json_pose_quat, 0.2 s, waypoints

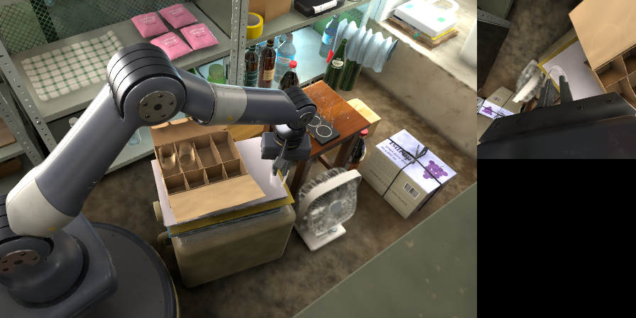R 612 -136 533, -1 0 -100, -75 66 1, 14. Base. Camera 149 -454 1298, 42 43 -80, 75 -65 5
{"arm": {"position": [0.612, -0.136, 0.533], "rotation": [0.004, 0.413, -0.911, -0.003], "gripper": 0.014}, "base": [0.000, 0.000, 0.000]}

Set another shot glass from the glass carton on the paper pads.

{"arm": {"position": [0.615, -0.142, 0.509], "rotation": [0.001, 0.411, -0.912, 0.000], "gripper": 0.018}}
